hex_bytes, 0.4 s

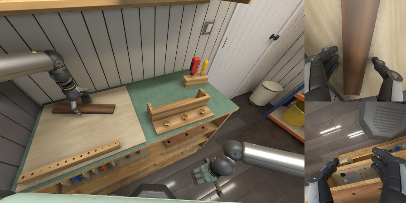R 288 743 115, 0 100 -1, -99 -1 -16, 83, tips 0 -51 145, 23 50 147, 0 49 147, -23 50 147. L -432 527 449, 0 100 0, -2 0 -100, 85, tips 0 52 145, 23 -51 147, 0 -50 147, -23 -50 147. Base. Head 2 47. Camera 1433, 0 73 68, 100 0 0

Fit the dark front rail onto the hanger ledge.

8008008008008008005708008008008008008008008008008008008008097FD8B3800800800514800800800800800800800800800800800800800800800800800
